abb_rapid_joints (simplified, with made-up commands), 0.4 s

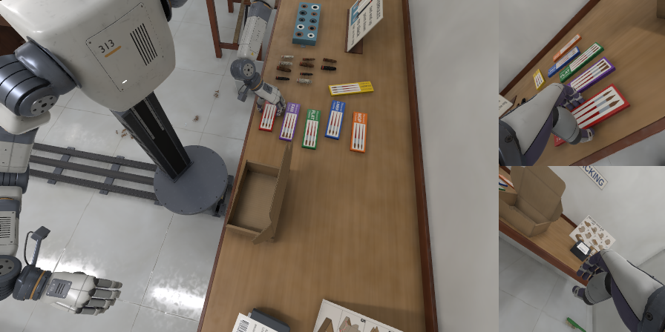R joints -28 36 43 112 87 -66 -47, 390 -456 974, 30 16 -94, 84 43 34, 21, tips 15 29 124, 21 64 126, 4 64 126, -13 65 122, -27 67 109. L joints 43 73 -105 128 -5 -70 118, 328 329 815, 1 0 -100, -90 -43 -1, 55, tips 15 -12 125, 21 -82 125, 4 -83 125, -12 -84 122, -27 -85 109. Torso joints 783. Base. Camera 682 -225 1676, -28 32 -90, 79 61 -3
T_ROB_R: MoveAbsJ [-27.7,36.1,43.5,112.4,87.2,-65.7,-47.3], v10, fine, tool0;
T_ROB_R: g_MoveTo 20.7;
T_ROB_R: Set_thumb [15.1,28.7,124.5];
T_ROB_R: Set_index [20.8,64.4,125.6];
T_ROB_R: Set_middle [3.7,64.5,125.6];
T_ROB_R: Set_ring [-12.7,64.8,121.9];
T_ROB_R: Set_little [-27.2,66.8,108.9];
T_ROB_L: MoveAbsJ [43.3,73.5,-105.3,128.5,-5.1,-70.1,118.0], v10, fine, tool0;
T_ROB_L: g_MoveTo 55.4;
T_ROB_L: Set_thumb [15.1,-12.4,124.5];
T_ROB_L: Set_index [21.3,-82.3,125.5];
T_ROB_L: Set_middle [4.0,-83.4,125.4];
T_ROB_L: Set_ring [-12.5,-83.6,121.6];
T_ROB_L: Set_little [-27.2,-84.9,109.1];
Set_torso [783.0];
Set_base [0.0,0.0,0.0];

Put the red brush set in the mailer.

T_ROB_R: g_MoveTo 20.6;
T_ROB_R: Set_index [20.8,64.0,125.6];
T_ROB_R: Set_middle [3.8,64.6,125.6];
T_ROB_R: Set_ring [-12.0,64.2,121.9];
T_ROB_R: Set_little [-27.3,66.9,108.9];
T_ROB_L: g_MoveTo 36.0;
T_ROB_L: Set_thumb [16.1,-27.2,122.6];
T_ROB_L: Set_index [21.3,-74.9,124.5];
T_ROB_L: Set_middle [4.0,-78.8,124.4];
T_ROB_L: Set_ring [-12.5,-79.2,121.6];
T_ROB_L: Set_little [-27.2,-79.0,109.1];
